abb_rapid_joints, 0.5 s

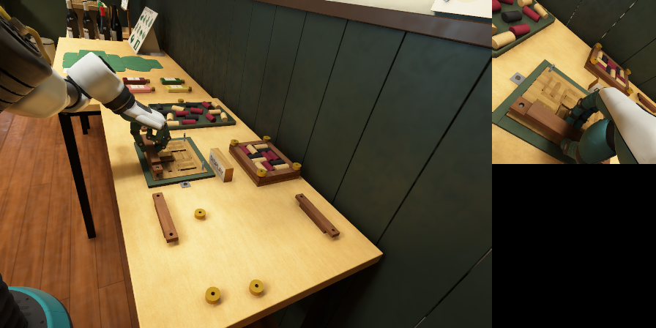R joints -33 45 106 -2 -68 99, 251 -518 52, 2 -1 -100, 33 -94 2, 18, tips 16 29 124, 24 62 126, 7 62 125, -10 43 55, -22 42 50. Torso joints 442. Base. Camera -394 -629 430, 82 -20 -53, -14 -98 15
MoveAbsJ [-33.5,44.7,105.9,-2.1,-68.2,98.7], vmax, fine, tool0;
g_MoveTo 17.6;
Set_thumb [15.7,29.3,124.3];
Set_index [24.4,61.8,125.7];
Set_middle [6.5,62.0,125.2];
Set_ring [-10.4,43.3,55.4];
Set_little [-22.2,42.0,50.5];
Set_torso [442.5];
Set_base [0.0,0.0,0.0];

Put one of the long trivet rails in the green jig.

MoveAbsJ [-30.8,40.0,102.3,-5.0,-66.9,95.4], vmax, fine, tool0;
g_MoveTo 2.6;
Set_thumb [17.1,41.1,121.2];
Set_index [23.5,56.5,124.2];
Set_middle [6.2,57.1,123.1];
Set_ring [-10.1,42.7,55.6];
Set_little [-21.6,41.6,50.7];
